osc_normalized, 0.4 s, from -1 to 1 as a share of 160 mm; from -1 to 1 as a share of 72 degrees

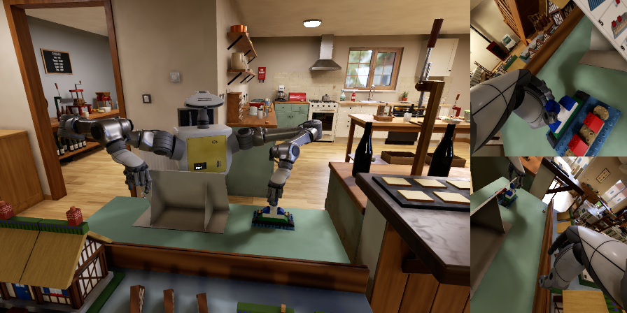R 462 -358 259, -2 -1 -100, 71 70 -2, 34, tips 13 16 134, 16 86 135, 7 47 80, -11 43 71. L 514 189 124, 1 1 -100, -58 82 0, 23, tips 15 -30 134, 26 -70 135, 7 -69 134, -11 -46 60. Base. Camera 1336 -343 637, -88 37 -30, 38 92 0

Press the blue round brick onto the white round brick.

[0.003, -0.001, -0.002, 0.000, 0.000, 0.000, 0.34, 0.000, 0.000, 0.000, 0.000, 0.000, 0.000, 0.000, 0.000, 0.000, 0.000, 0.000, 0.000, -0.001, 0.002, 0.040, 0.000, 0.000, 0.000, 0.58, 0.000, 0.150, 0.044, 0.008, -0.063, 0.017, 0.003, -0.047, 0.012, 0.000, 0.000, 0.000, 0.000, 0.000, 0.000]
